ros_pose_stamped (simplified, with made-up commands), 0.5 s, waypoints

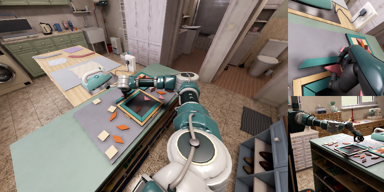R 571 -373 61, 0 -1 -100, 78 -62 1, 16, tips 17 25 107, 18 67 108, 6 45 63, -10 41 57, -22 42 51. Base. Head -48 44. Camera 107 -67 575, 48 -54 -70, -75 -66 0
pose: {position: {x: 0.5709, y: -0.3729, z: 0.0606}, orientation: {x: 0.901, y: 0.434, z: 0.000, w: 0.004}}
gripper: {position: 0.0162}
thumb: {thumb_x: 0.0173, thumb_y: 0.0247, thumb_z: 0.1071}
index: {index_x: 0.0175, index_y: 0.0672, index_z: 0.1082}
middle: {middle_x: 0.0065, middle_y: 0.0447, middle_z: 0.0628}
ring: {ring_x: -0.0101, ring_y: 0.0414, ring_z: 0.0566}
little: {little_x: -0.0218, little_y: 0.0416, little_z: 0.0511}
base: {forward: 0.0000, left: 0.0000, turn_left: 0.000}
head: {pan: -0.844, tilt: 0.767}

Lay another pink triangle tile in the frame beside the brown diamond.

pose: {position: {x: 0.4996, y: -0.3534, z: 0.0581}, orientation: {x: 0.985, y: 0.174, z: -0.003, w: -0.001}}
gripper: {position: 0.0012}
thumb: {thumb_x: 0.0173, thumb_y: 0.0307, thumb_z: 0.1050}
index: {index_x: 0.0185, index_y: 0.0611, index_z: 0.1059}
middle: {middle_x: 0.0065, middle_y: 0.0445, middle_z: 0.0625}
ring: {ring_x: -0.0108, ring_y: 0.0436, ring_z: 0.0553}
little: {little_x: -0.0212, little_y: 0.0409, little_z: 0.0512}
base: {forward: 0.0000, left: -0.0002, turn_left: 0.000}
